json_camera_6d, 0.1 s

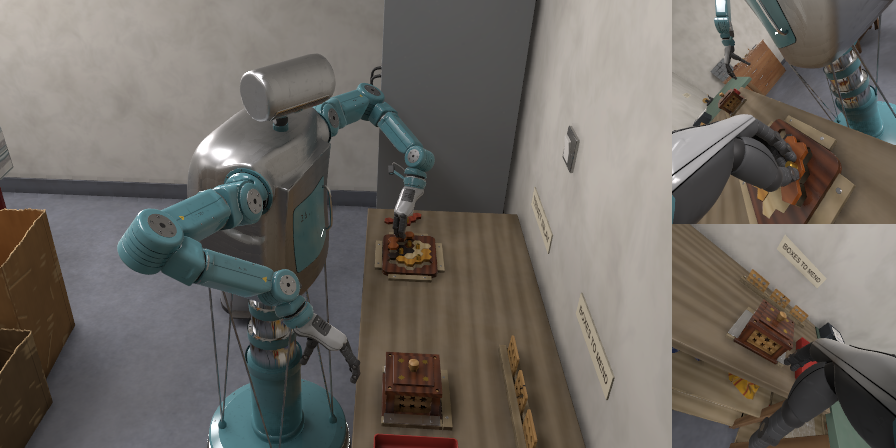R -15 307 1457, 0 85 53, 93 19 -30, 96, tips 15 -12 123, 21 106 124, 4 106 125. L 195 24 2013, 0 85 53, 34 -50 80, 6, tips 15 -36 125, 24 -57 126, 6 -57 126. Base. Camera 1136, 0 -85 -53
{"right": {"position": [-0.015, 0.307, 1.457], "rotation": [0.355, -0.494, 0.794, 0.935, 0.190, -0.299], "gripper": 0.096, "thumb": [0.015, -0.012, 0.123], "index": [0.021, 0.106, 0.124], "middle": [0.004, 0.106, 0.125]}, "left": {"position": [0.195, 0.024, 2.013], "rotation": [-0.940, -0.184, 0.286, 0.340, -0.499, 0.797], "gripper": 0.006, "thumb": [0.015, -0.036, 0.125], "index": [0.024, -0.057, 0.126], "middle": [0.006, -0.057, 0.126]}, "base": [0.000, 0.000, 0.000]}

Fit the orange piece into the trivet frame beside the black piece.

{"right": {"position": [-0.015, 0.307, 1.457], "rotation": [0.355, -0.494, 0.794, 0.935, 0.190, -0.299], "gripper": 0.096, "thumb": [0.015, -0.012, 0.123], "index": [0.021, 0.106, 0.124], "middle": [0.004, 0.106, 0.125]}, "left": {"position": [0.195, 0.029, 2.016], "rotation": [-0.941, -0.184, 0.285, 0.340, -0.498, 0.798], "gripper": 0.000, "thumb": [0.015, -0.040, 0.124], "index": [0.024, -0.056, 0.125], "middle": [0.006, -0.055, 0.125]}, "base": [0.000, 0.000, 0.000]}
